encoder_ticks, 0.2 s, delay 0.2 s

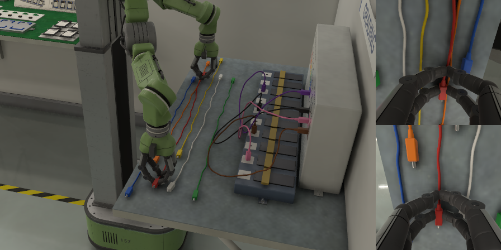R joints 64 -11 39 63 35 -110 -27, 252 -545 17, 0 -1 -100, 100 -2 0, 0, tips 18 -2 147, 18 7 146, -18 11 145, -18 -10 145. L joints -32 -47 42 93 34 -108 69, 257 90 17, 0 0 -100, -100 -5 0, 0, tips 18 16 144, 18 7 142, -18 -3 145, -18 19 146. Torso joints 831. Base. Camera 535 -1454 816, -18 81 -55, 97 23 2
2771,1926,2489,2763,2449,795,1740,0,18,-2,147,18,7,146,-18,11,145,-18,-10,145,1690,1519,2528,3107,2436,823,2830,0,18,16,144,18,7,142,-18,-3,145,-18,19,146,831,0,0,2048

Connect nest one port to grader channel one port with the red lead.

2771,1927,2488,2762,2449,795,1740,21,19,-19,147,18,19,146,-18,-39,101,-18,39,100,1690,1519,2527,3107,2436,823,2830,0,18,-19,121,18,45,100,-18,44,99,-18,-34,104,831,0,0,2048
